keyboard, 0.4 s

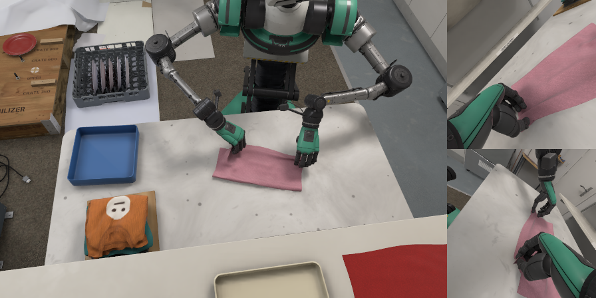R 58 1078 700, 1 100 -1, 97 -1 -25, 0, tips 14 47 120, 21 58 124, 4 57 124, -12 54 122, -28 56 110. L 294 1075 635, -2 99 -10, 17 10 98, 18, tips 15 -31 124, 21 -63 125, 4 -64 125, -13 -63 122, -28 -65 109. Base. Camera 1093, 1 85 53, 100 -2 0

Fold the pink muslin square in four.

L> d2 f1 w4 x9 thumb 0 -5 0 index 0 4 0 middle 0 6 0 ring 0 4 0 little 0 3 0
